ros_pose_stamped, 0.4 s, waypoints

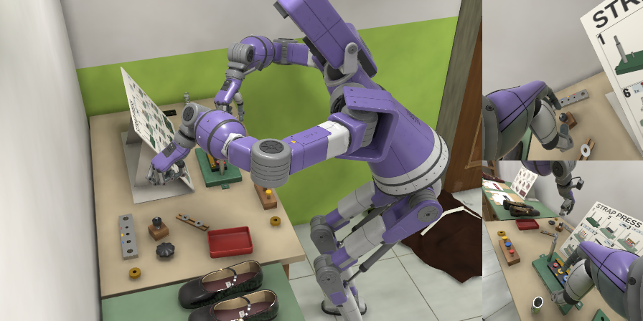R 425 -101 141, -18 18 -97, 69 72 0, 28, tips 15 16 125, 15 75 125, 6 44 74, -10 41 66. L 603 219 141, 0 0 -100, -87 -50 0, 20, tips 17 -22 106, 17 -71 107, 6 -43 74, -10 -40 66. Base. Camera 335 1490 1155, 4 -80 -59, -100 -2 -3
right_pose: {position: {x: 0.4245, y: -0.1011, z: 0.1414}, orientation: {x: -0.368, y: -0.921, z: -0.050, w: 0.118}}
right_gripper: {position: 0.0284}
right_thumb: {thumb_x: 0.0152, thumb_y: 0.0161, thumb_z: 0.1245}
right_index: {index_x: 0.0154, index_y: 0.0754, index_z: 0.1253}
right_middle: {middle_x: 0.0057, middle_y: 0.0437, middle_z: 0.0740}
right_ring: {ring_x: -0.0099, ring_y: 0.0406, ring_z: 0.0659}
left_pose: {position: {x: 0.6031, y: 0.2185, z: 0.1414}, orientation: {x: 0.866, y: -0.499, z: 0.001, w: 0.001}}
left_gripper: {position: 0.0195}
left_thumb: {thumb_x: 0.0169, thumb_y: -0.0224, thumb_z: 0.1062}
left_index: {index_x: 0.0169, index_y: -0.0706, index_z: 0.1072}
left_middle: {middle_x: 0.0065, middle_y: -0.0434, middle_z: 0.0739}
left_ring: {ring_x: -0.0100, ring_y: -0.0403, ring_z: 0.0661}
base: {forward: 0.0000, left: 0.0000, turn_left: 0.000}

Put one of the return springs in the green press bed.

right_pose: {position: {x: 0.3953, y: -0.1328, z: 0.1260}, orientation: {x: -0.264, y: -0.947, z: -0.051, w: 0.177}}
right_gripper: {position: 0.0229}
right_thumb: {thumb_x: 0.0151, thumb_y: 0.0195, thumb_z: 0.1245}
right_index: {index_x: 0.0154, index_y: 0.0734, index_z: 0.1252}
right_middle: {middle_x: 0.0066, middle_y: 0.0438, middle_z: 0.0737}
right_ring: {ring_x: -0.0099, ring_y: 0.0396, ring_z: 0.0659}
left_pose: {position: {x: 0.6031, y: 0.2187, z: 0.1417}, orientation: {x: 0.866, y: -0.499, z: 0.001, w: 0.001}}
left_index: {index_x: 0.0168, index_y: -0.0711, index_z: 0.1072}
left_middle: {middle_x: 0.0065, middle_y: -0.0434, middle_z: 0.0740}
left_ring: {ring_x: -0.0100, ring_y: -0.0402, ring_z: 0.0652}
